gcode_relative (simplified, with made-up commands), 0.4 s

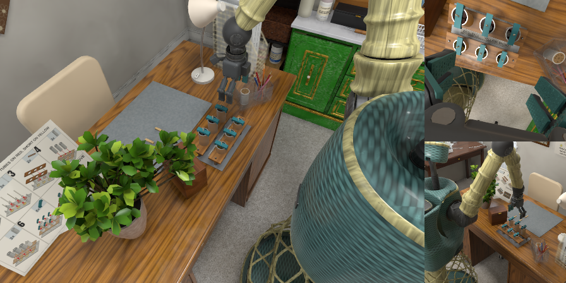R 470 -369 271, 1 0 -100, -20 -98 0, 112. Base. Camera 296 335 942, 21 -56 -80, -95 -32 -3

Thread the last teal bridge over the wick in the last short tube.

G91 G1 X-3.6 Y-43.1 Z36.4 A0.2 B0.2 C-0.2 S111.9
